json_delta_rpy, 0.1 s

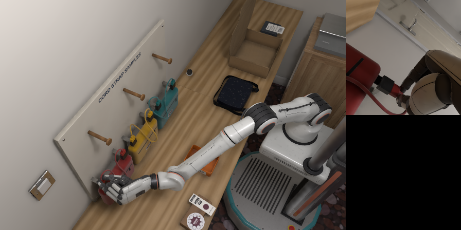R 631 778 241, 99 13 2, -13 99 3, 0, tips 18 58 174, 22 83 180, 9 62 91, -14 59 81, -31 59 73. Camera 114 1022 1368, 34 -48 -81, -82 -57 0

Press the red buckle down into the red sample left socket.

{"arm": {"position": {"x": 0.3, "y": 0.5, "z": 1.4}, "index": {"index_x": -0.4, "index_y": -1.0, "index_z": -0.3}, "middle": {"middle_x": 0.0, "middle_y": 1.4, "middle_z": -0.9}, "ring": {"ring_x": -0.1, "ring_y": 1.5, "ring_z": 0.0}, "little": {"little_x": -0.5, "little_y": 0.2, "little_z": -1.0}}}
